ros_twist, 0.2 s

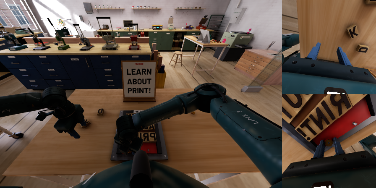R 287 51 35, 0 0 -100, -41 -91 0, 29. L 351 294 108, 0 0 -100, 100 2 0, 55. Base. Head 0 40. Camera 114 0 533, 77 0 -64, 0 -100 0

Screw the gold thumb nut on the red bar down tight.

right_twist: {linear: {x: 0.000, y: 0.000, z: 0.000}, angular: {x: -0.02, y: -0.01, z: 2.22}}
right_gripper: {position: 0.029}
left_twist: {linear: {x: 0.000, y: 0.000, z: 0.000}, angular: {x: 0.00, y: 0.00, z: 0.00}}
left_gripper: {position: 0.055}
cmd_vel: {linear: {x: 0.000, y: 0.000}, angular: {z: 0.00}}
head: {pan: 0.00, tilt: 0.00}
